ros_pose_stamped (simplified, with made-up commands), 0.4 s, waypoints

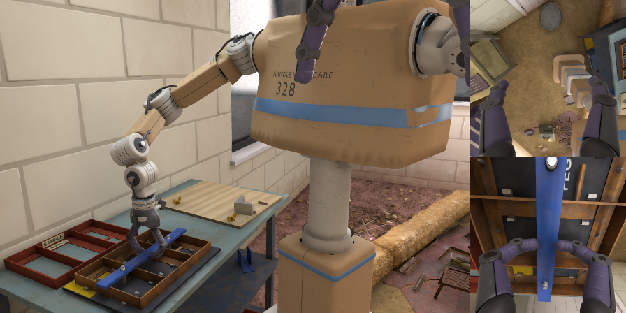R 335 -350 885, 0 -1 -100, -39 92 -1, 24, tips 0 -22 130, 0 19 130. L 425 329 1388, 0 0 -100, 0 -100 0, 126, tips 0 75 146, 0 -74 147. Base. Camera 703 485 1391, -61 -75 -25, -77 64 -1
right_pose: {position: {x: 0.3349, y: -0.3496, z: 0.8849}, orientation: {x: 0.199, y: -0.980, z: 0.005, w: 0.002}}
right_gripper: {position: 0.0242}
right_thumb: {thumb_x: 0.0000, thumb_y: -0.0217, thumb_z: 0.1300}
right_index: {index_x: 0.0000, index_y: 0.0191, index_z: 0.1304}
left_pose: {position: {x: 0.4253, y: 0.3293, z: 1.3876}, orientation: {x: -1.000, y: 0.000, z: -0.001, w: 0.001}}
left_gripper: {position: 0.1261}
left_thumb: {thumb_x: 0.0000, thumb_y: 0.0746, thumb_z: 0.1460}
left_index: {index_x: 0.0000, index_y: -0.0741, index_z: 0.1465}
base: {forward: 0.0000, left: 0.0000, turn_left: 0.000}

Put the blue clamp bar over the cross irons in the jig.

right_pose: {position: {x: 0.3353, y: -0.3491, z: 0.8815}, orientation: {x: 0.199, y: -0.980, z: 0.005, w: 0.001}}
right_gripper: {position: 0.0092}
right_thumb: {thumb_x: 0.0000, thumb_y: -0.0187, thumb_z: 0.1288}
right_index: {index_x: 0.0000, index_y: 0.0137, index_z: 0.1278}
left_pose: {position: {x: 0.4250, y: 0.3295, z: 1.3875}, orientation: {x: -1.000, y: 0.000, z: 0.000, w: 0.001}}
base: {forward: 0.0001, left: 0.0001, turn_left: 0.000}
